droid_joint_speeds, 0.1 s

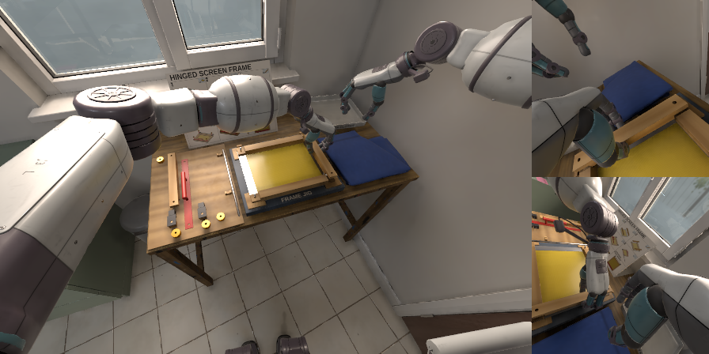R joints 114 70 -97 95 107 -51 -30, 728 -400 223, -1 0 -100, 68 74 -1, 50, tips 22 23 153, 30 93 155, 6 93 154. L joints 102 5 -99 72 95 -41 -19, 713 -286 72, -1 -1 -100, -15 99 -1, 24, tips 21 -36 152, 29 -80 154, 6 -81 154. Torso joints 485. Base. Head -8 54. Camera 186 -10 640, 59 -8 -80, -13 -99 0

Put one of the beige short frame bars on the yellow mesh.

[0.00, 0.00, 0.00, 0.00, 0.00, 0.00, 0.00, 0.58, 0.000, 0.000, 0.000, 0.000, 0.000, 0.000, 0.000, 0.000, 0.000, -0.02, -0.03, 0.00, -0.04, 0.00, 0.00, -0.02, 0.92, 0.000, 0.000, 0.000, 0.000, 0.000, 0.000, 0.000, 0.000, 0.000, 0.000, 0.000, 0.000, 0.00, 0.00, 0.00]
